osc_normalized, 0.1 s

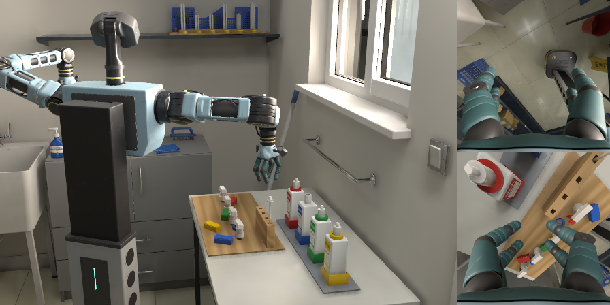R 346 -468 208, -3 -2 -100, -90 44 1, 38, tips 19 -27 131, 19 27 131, -19 26 131, -19 -26 131. L 341 410 436, 0 0 -100, 0 -100 0, 112, tips 19 66 131, 19 -66 131, -19 -66 131, -19 66 131. Base. Camera -1424 -888 840, 91 30 -28, 31 -95 0

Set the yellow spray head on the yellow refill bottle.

[-0.037, 0.139, -0.095, -0.011, 0.007, -0.170, 0.32, 0.000, 0.000, 0.000, 0.000, 0.000, 0.000, 0.000, 0.000, 0.000, 0.000, 0.000, 0.000, 0.000, 0.000, 0.000, 0.000, 0.000, 0.000, -1.00, 0.000, 0.000, 0.000, 0.000, 0.000, 0.000, 0.000, 0.000, 0.000, 0.000, 0.000, 0.000, 0.000, 0.000, 0.000]
